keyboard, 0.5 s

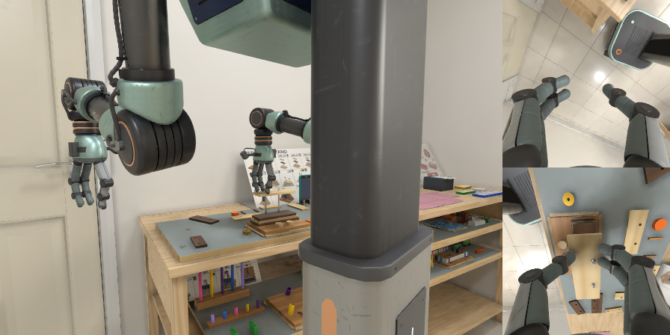R 40 172 988, 0 100 1, -47 -1 88, 32, tips 0 -24 145, 12 25 146, -12 25 146. L -360 136 655, 0 100 -1, 86 0 -51, 48, tips 0 33 146, 12 -32 146, -12 -32 146. Base. Camera 326, 0 10 99, 100 2 0

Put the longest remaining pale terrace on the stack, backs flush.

R> f6 w1 x15
